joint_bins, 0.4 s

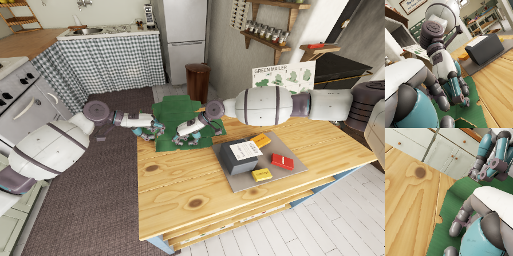R joints 109 50 -103 104 106 -34 -40, 667 -85 0, 2 10 -99, 19 98 10, 9, tips 24 38 130, 26 81 134, 9 54 91. L joints 76 42 -52 97 109 -59 -58, 690 45 72, 1 -41 -91, 0 91 -41, 1, tips 25 -43 131, 27 -74 133, 9 -54 90. Torso joints 418. Base. Head -13 45. Camera 220 -17 572, 69 -16 -71, -22 -97 0

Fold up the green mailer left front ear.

143 140 139 137 137 108 131 27 128 128 128 128 128 128 128 128 129 167 102 107 99 101 100 148 8 127 136 132 127 121 132 128 128 130 128 128 128 128 128 128
